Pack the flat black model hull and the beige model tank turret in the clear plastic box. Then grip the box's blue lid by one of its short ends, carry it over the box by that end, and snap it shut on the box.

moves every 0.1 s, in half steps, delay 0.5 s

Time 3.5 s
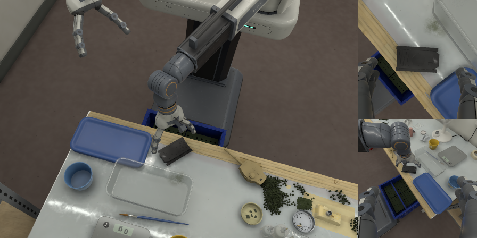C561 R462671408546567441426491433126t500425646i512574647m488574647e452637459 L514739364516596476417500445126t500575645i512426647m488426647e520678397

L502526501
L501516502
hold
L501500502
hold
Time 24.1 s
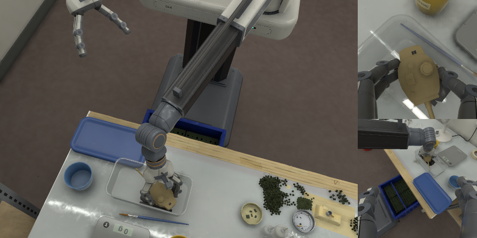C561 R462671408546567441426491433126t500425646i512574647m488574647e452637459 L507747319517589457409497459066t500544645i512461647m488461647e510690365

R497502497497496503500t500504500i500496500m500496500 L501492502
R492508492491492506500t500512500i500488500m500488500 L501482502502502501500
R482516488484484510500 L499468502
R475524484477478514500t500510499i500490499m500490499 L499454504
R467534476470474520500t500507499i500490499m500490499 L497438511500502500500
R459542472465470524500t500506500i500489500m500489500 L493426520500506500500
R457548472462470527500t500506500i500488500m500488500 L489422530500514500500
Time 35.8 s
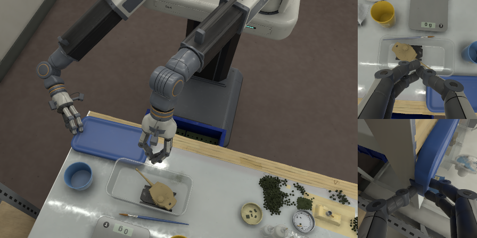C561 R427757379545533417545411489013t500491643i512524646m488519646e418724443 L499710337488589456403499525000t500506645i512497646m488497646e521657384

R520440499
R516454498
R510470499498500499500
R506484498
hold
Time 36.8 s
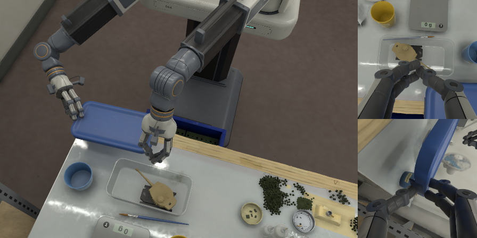C561 R432734380546530416542410490013t500490643i512523646m488519646e423706445 L499709337488589456403499525000t500506645i512497646m488497646e521657384

hold
hold
hold
Rt500520489
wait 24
Rt500521488m500483494
hold
hold
hold
R505496495
R511494487498500501500
R519494476496502501500
R526492466494502502500
R535492451494502502500
R540490442494502502500
R544492434494502502500
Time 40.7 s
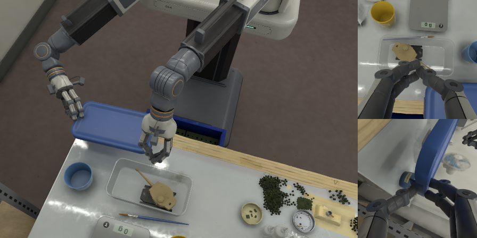C561 R433734379546530416542410490013t500491643i512523646m488519647e424706444 L499709337488589456403499525000t500506645i512497646m488497646e521657384

R547494429494502502500
R551496426494502502500
R552498424
R551500426498500501500
R547500429
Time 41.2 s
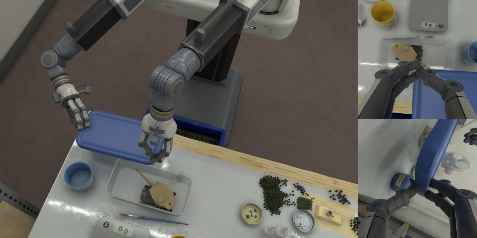C561 R440733367544527414543410493013t500491643i512524646m488519647e432707434 L499709337488589456403499525000t500506645i512497646m488497646e521657384

R542500439
R535500451
R526500466
R517498479
R508496490
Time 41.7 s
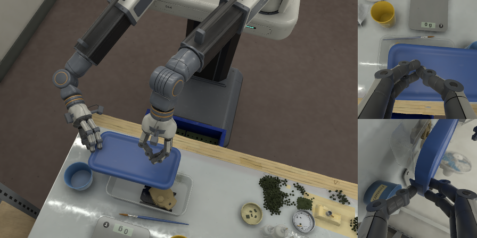C561 R453733348543525414544410496013t500491643i512524646m488519647e442708418 L499709337488589456403499525000t500506645i512497646m488497646e521657384

R503496497
hold
hold
hold
hold
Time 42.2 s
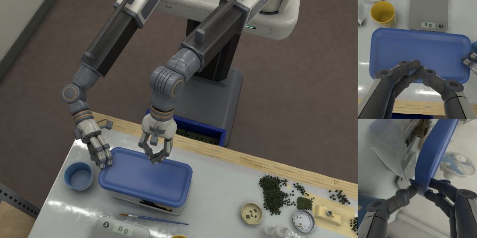C561 R460734338543525413544410496013t500491643i512524646m488519647e446709410 L499710337488589456403499525000t500506645i512497646m488497646e521657384

R501498504
hold
hold
R501496502
hold
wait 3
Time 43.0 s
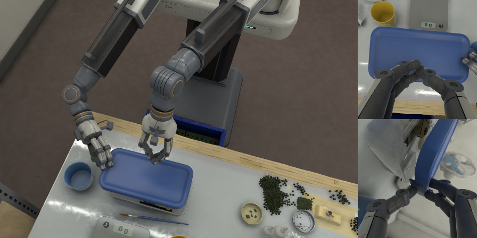C561 R460734338543525413544410496013t500491643i512524646m488519647e446709410 L499710337488589456403499525000t500506645i512497646m488497646e521657384

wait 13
Rt500521487i500486496
hold
hold
hold
hold
hold
hold
hold
hold
hold
hold
R502504501
R504510501498500499500
R506518500
R508522500498500499500
R506524498498500499500
R504522499
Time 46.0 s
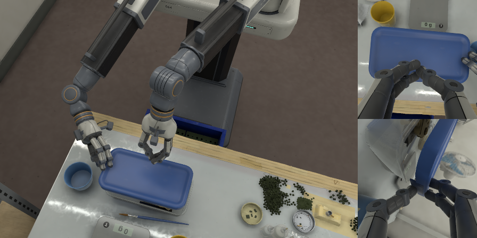C561 R460734338543525413544410496013t500491643i512524647m488519647e446709410 L499710337488589456403499525000t500506645i512497646m488497646e521657384

R504516499
R505510497
R506504492
R507500488
R509498487501500498500
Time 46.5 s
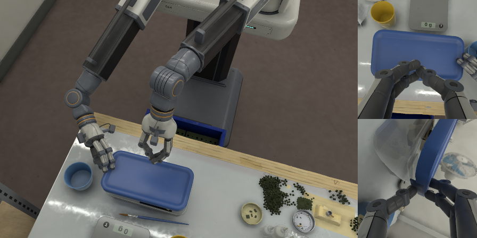C561 R461740337543523413543410497013t500491643i512524647m488519647e447716410 L499709337488589456403499525000t500506645i512497646m488497646e521657384

R508498490504500499500
R505500497508500498500
R502502501512500497500
R501504502512500499500
R501504502511500503500
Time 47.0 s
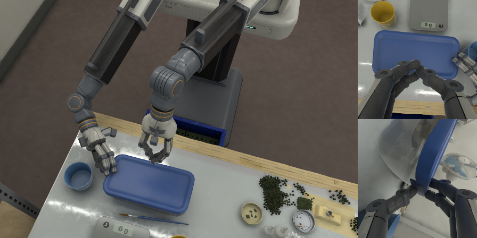C561 R462743335543523413543410497013t500491643i512524647m488519647e448717407 L499710337488589456403499525000t500506645i512497646m488497646e521657384

R501502504510500506500
R501502504508500506500
hold
hold
Ri500485495m500480493
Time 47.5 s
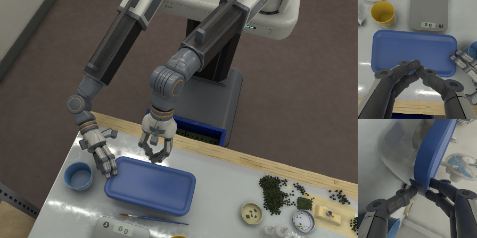C561 R463743334544529415542410491013t500492643i512524647m488521647e448715406 L499709337488589456403499525000t500506645i512497646m488497646e521657384

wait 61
Rt500519489m500479492
hold
Rt500517491i500483494
hold
hold
hold
hold
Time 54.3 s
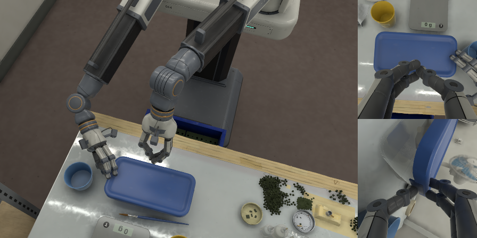C561 R463743334543533416545412488013t500492643i512524647m488521647e448713406 L499709337488589456403499525000t500506645i512497646m488497646e521657384

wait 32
R501502502501500502500
R501500502498500501500
R501496502494500502500
R501494502492500502500
R498492501
R498494499
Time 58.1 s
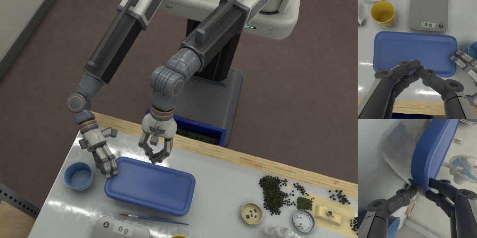C561 R463743334543533416546412488013t500491643i512523646m488520646e448713406 L499709337488589456403499525000t500506645i512497646m488497646e521657384

R499496496
R499498496
R501502498503500497500
R501504502508500498500
R501502504508500498500
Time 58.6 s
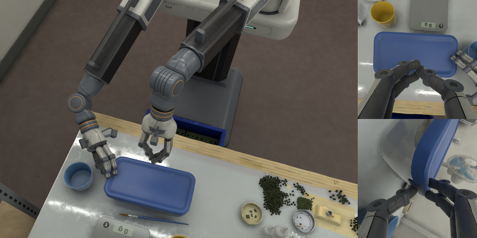C561 R462743334542531415547412492013t500491644i512523646m488520646e448713406 L499709337488589456403499525000t500506645i512497646m488497646e521657384

R501500504
R502500501502500499500
hold
hold
hold
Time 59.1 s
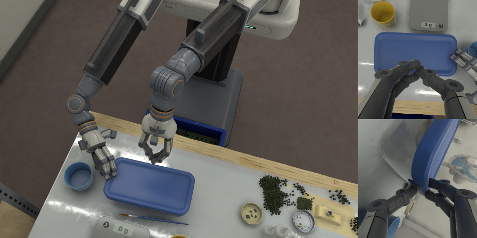C561 R462744334542533416546412488013t500491644i512523646m488519646e448713405 L499709337488589456403499525000t500506645i512497646m488497646e521657384

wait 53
R502496501
R504496501499500498500
R506496500
R504498501502500501500
R502498501503500503500
R501498502503500503500
R501498502503500503500
hold
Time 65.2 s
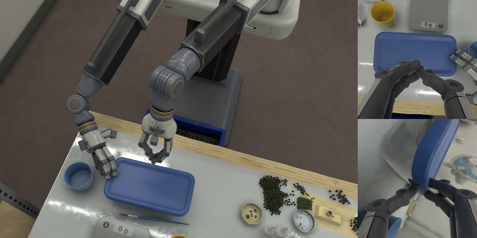C561 R462744333543534416545412487013t500491644i512523646m488519646e448713405 L499710337488589456403499525000t500506645i512497646m488497646e521657384

hold
hold
hold
hold
hold
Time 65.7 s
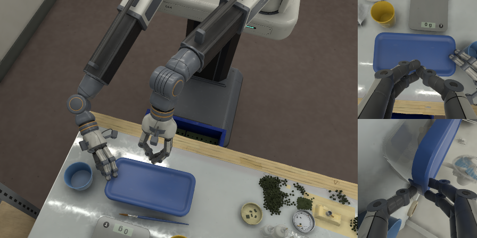C561 R463744333542537417547413484013t500491644i512523646m488519646e449711404 L499709337488589456403499525000t500506645i512497646m488497646e521657384

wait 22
Rm500482493
Rt500510494i500489496m500488495
Rt500495500i500497499m500498499
Rt500484501i500502500m500506500
Rt500482502i500504501m500508501
Rt500485502m500509501
Rt500494501m500504501
Rt500499500i500501500m500501500
hold
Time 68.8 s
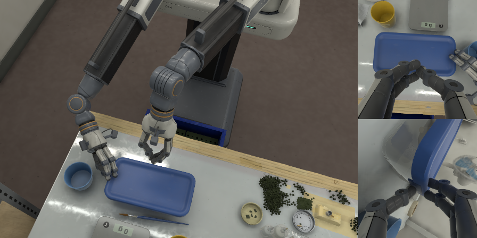C561 R463744333542537417547413484019t500486644i512523646m488519646e449711404 L499709337488589456403499525000t500506645i512497646m488497646e521657384

hold
Ri500499500
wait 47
L500510492
L495526481
L490550463
L485564452
L487572450
L486570456
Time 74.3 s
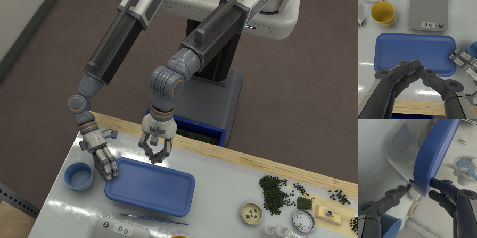C561 R463744333542537417547413484037t500473645i512526647m488526647e449711404 L499710337488589456403499525000t500506645i512497646m488497646e520658384

L492560469
L495548483
L500534494
L500526500
L502520501
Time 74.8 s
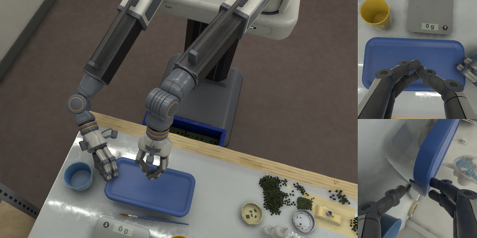C561 R463744333542537417547413484037t500473645i512526647m488526647e449711404 L496725326488589457403500525000t500506645i512497646m488497646e516671373

L501520504
L501524504
L499524504
hold
hold
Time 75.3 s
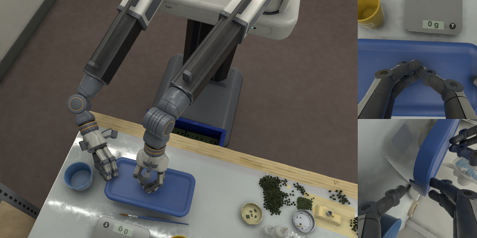C561 R463744334542537417547413484037t500473645i512526647m488526647e449711404 L494735323488589456403500525000t500506645i512497646m488497646e516679370

L497516505504500499500
L497508505
L498494507
L498476509
L504454515
L508434523
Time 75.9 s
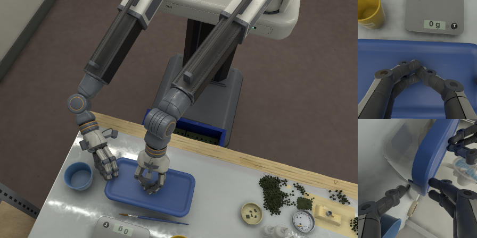C561 R463744334542537417547413485037t500473645i512526647m488526647e449712404 L495735322488589456403500525000t500506645i512497646m488499644e516680370

L512424536
L514422546
L515426550
L514432544
L511448532
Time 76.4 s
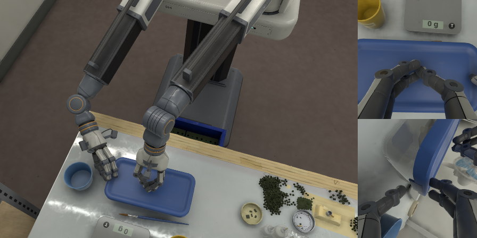C561 R463744333542537417547413484037t500473645i512526647m488526647e449711404 L495730324488590457403500525000t500506645i512497646m488497646e516673372

L508466523502500499500
L505482511
hold
hold
L501498502
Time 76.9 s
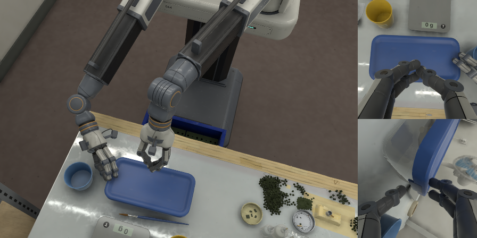C561 R463744333542537417547413484037t500473645i512526647m488526647e449711404 L498714334488589457403499525000t500506645i512497646m488497646e520660381

hold
hold
hold
hold
hold
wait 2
